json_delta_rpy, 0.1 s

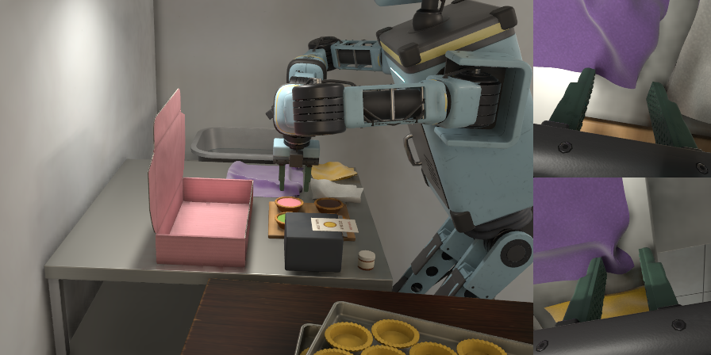R 375 -194 24, 1 0 -100, 1 -100 0, 32. L 393 31 34, 0 -17 -99, -100 2 0, 50. Base. Camera 460 1450 580, 0 -94 -35, -100 -1 3

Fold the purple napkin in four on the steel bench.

{"right": {"position": {"x": 1.6, "y": -0.1, "z": 11.0}, "rotation": {"roll": 0.0, "pitch": 0.0, "yaw": 1.8}, "grip": 0.32}, "left": {"position": {"x": 0.8, "y": 0.2, "z": 10.2}}}
